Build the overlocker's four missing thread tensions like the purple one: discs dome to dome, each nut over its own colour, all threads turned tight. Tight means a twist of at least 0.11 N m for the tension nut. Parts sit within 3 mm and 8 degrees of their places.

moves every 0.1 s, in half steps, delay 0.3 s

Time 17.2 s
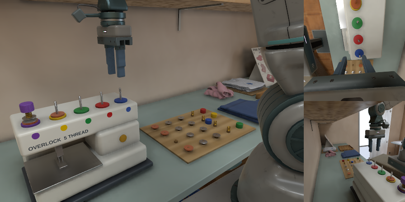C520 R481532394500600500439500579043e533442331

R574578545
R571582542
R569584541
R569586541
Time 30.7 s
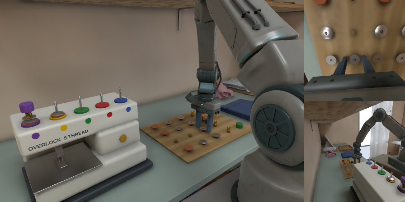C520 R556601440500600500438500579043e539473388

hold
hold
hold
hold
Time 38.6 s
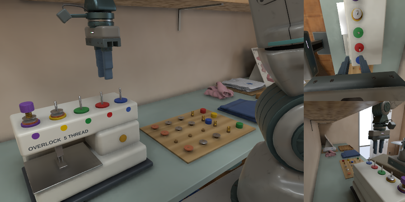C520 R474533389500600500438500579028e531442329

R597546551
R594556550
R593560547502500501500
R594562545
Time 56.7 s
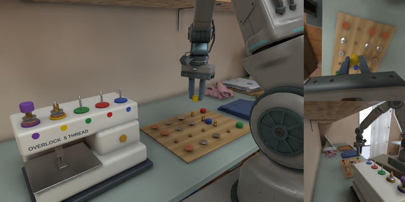C520 R539562428500600500421500561026e536450358

R406446446497508501500
R406446446499506502500
R406446446500506500500
R406444446500506500500
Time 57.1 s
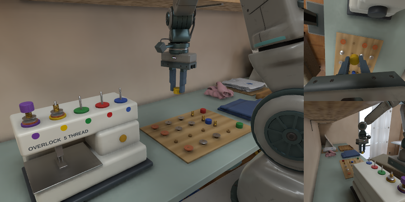C520 R520550417500600500424500566026e535445344

R406448446498508499500
R404450445499508502500
R403460442499506502500
R400468441500506500500
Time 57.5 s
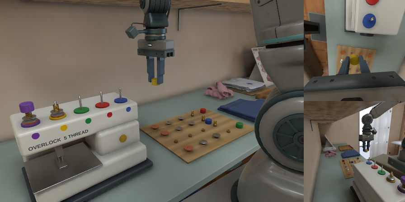C520 R504541407500600500427500568026e536442337

R398478440498508499500
R396486439498508499500
R396492439499508502500
R396494439499506502500
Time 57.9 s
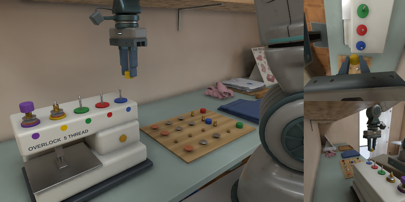C520 R481532394501600500431500573026e534442331

R397496437499506502500
R398496440500506500500
R409496445500506500500
R424496454500506500500
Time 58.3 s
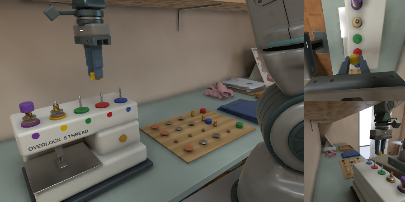C520 R463531383500600500434500576026e528443330

R444498468
R464498479
R483500490
R495500497499502502500
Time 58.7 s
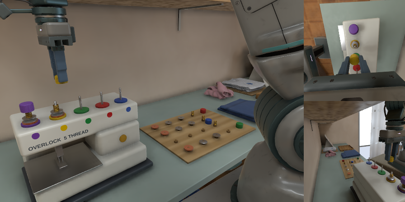C520 R444530372501600500438500578026e517448329

hold
hold
hold
R500524500
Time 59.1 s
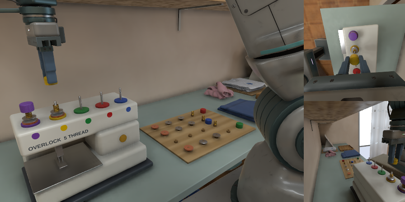C520 R442531371500600500438500579026e515448329

R500548500
R500556500
R500544500
R502532501
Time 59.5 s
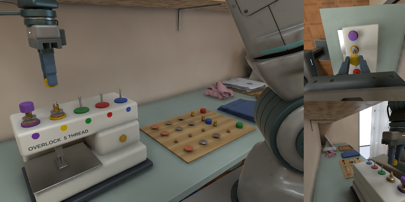C520 R442535371500600500439500579026e514449329

R501526503
R501516503
hold
R500502500
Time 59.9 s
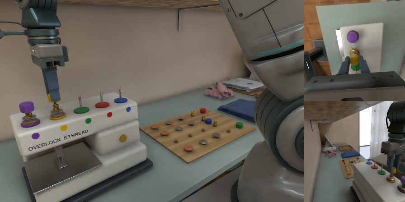C520 R442543371500600500439500579026e512450330

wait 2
R500502500500544500500e491504485
R500502500501588498500
R500502500501614498500
R500502500498608499500
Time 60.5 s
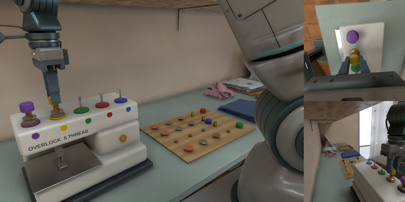C520 R442543371500600500440500580026e511450329

R500502500500572500500
hold
hold
hold
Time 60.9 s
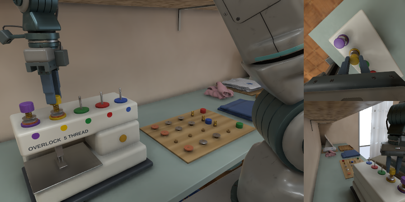C520 R442543371500600500500500600026e509451325

R500502500498500499510
hold
R500502500500500500500
hold
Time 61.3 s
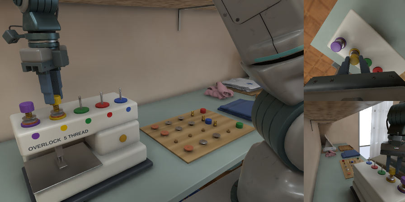C520 R442543371500600500513500599026e509451325

R500498500500476500500
R500498500500434500500
R500500500500398500500
R502500501501384503500
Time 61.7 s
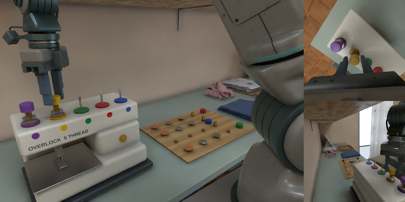C520 R442544371500600500512500599036e509452325

R502500501501382503500
R502498501500384500500
R500500500500384500500
R500500500500382500500
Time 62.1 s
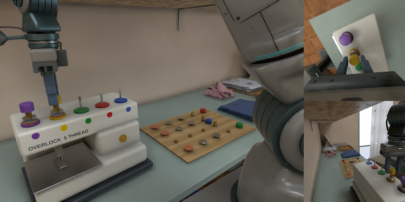C520 R442544371500600500455500589036e511451328

R500500500500382500500
R502498501500384500500
R500500500500384500500
R500500500502382501500
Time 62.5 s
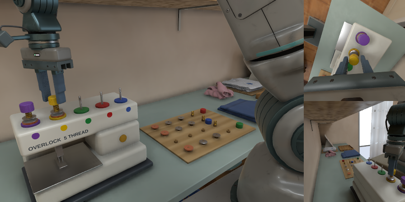C520 R442544371500600500402500519036e513450333

R500500500502382501500
R502500501500384500500
R502500501500384500500
R500500500500382500500
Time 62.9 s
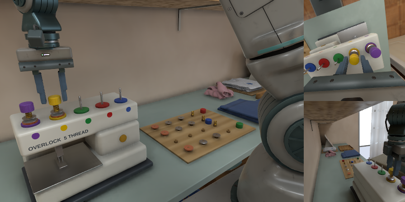C520 R442544371500600501419500441036e515450337

R500500500500382500500
R500500500500384500500
R502500501500384500500
R503500499500382500500
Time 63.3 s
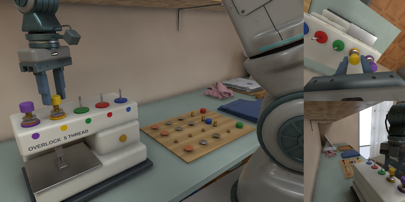C520 R442544371500600500477500403036e517450340

R500500500500382500500
R500500500500384500500
R500500500499384502500
R502500501499382502500
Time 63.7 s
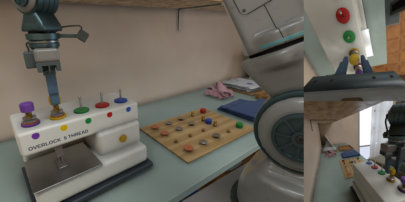C520 R442544371500600500556500417036e518451344

R502498501500406500500
R500500500500450500500
hold
hold
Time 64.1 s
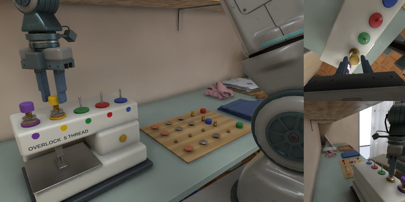C520 R442544371500600500599500484036e520451348

R500500500500502500482
hold
hold
hold
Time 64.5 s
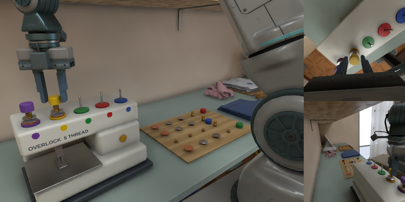C520 R442544371500600500600500506032e521452350

R500500500500524500500
R500500500500568500500
R500500500500602500500
R500500500500616500500
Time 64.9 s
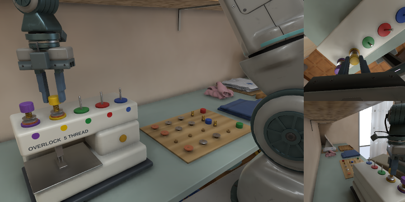C520 R442544371500600500600500504027e520452350

R500500500500616500500
R500500500500618500500
R500500500500618500500
R500500500498618499500
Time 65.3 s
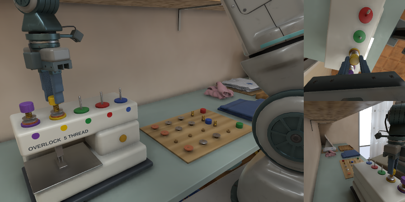C520 R442544371500600500573500432027e519451345

R500500500498616499500
R500500500498616499500
R500500500498618499500
R500500500498618499500
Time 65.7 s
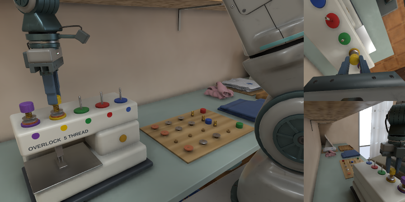C520 R442544371500600500500500400027e517450341

R500500500498618499500
R500500500498616499500
R500500500498616499500
R500500500498618499500
